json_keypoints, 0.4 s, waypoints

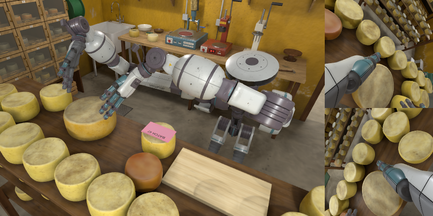R 601 -646 241, 33 89 -32, 44 -45 -77, 34, tips 72 128 92, 38 175 123, 6 190 126. L 622 -483 233, -2 -95 -31, -71 -20 67, 34, tips 72 -128 92, 37 -174 123, 6 -189 126. Camera 1208 92 694, -72 -38 -58, -49 87 4
{"right": {"points": [561.1, -752.6, 279.6, 589.4, -634.2, 261.6, 613.3, -658.5, 220.0], "thumb": [72.4, 128.1, 91.9], "index": [37.5, 174.9, 122.8], "middle": [6.3, 189.5, 125.8]}, "left": {"points": [624.7, -368.5, 269.7, 602.7, -488.0, 250.6, 641.1, -477.2, 214.6], "thumb": [72.4, -127.8, 91.6], "index": [37.3, -174.4, 123.4], "middle": [6.3, -189.5, 125.8]}}

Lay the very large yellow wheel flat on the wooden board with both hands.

{"right": {"points": [559.9, -761.3, 212.9, 577.7, -640.0, 201.9, 600.8, -659.6, 157.0], "thumb": [72.3, 128.1, 91.9], "index": [37.3, 178.0, 118.8], "middle": [6.3, 189.6, 125.7]}, "left": {"points": [620.2, -368.9, 205.4, 594.8, -487.7, 186.9, 631.2, -477.7, 149.2], "thumb": [72.5, -127.8, 91.6], "index": [37.7, -175.6, 121.3], "middle": [6.4, -189.5, 125.8]}}
